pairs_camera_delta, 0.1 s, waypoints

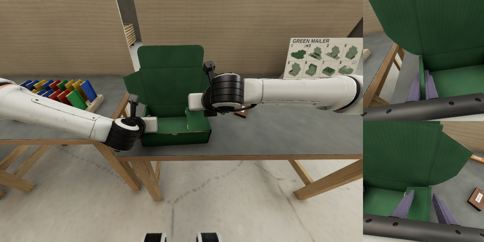R 77 -55 509, -6 2 100, 100 -6 6, 56. L -154 -13 543, -6 -18 98, 100 -4 5, 9. Base. Head 0 44. Camera 1179, 0 -72 -69

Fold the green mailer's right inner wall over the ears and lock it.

R: position x=+1 y=+0 z=+1 rotation rx=-0.1 ry=+0.1 rz=-0.1 grip=-1 | L: position x=+1 y=+2 z=+2 rotation rx=-0.5 ry=-0.2 rz=+0.2 grip=-9 | head pan=-0.6 tilt=-0.1
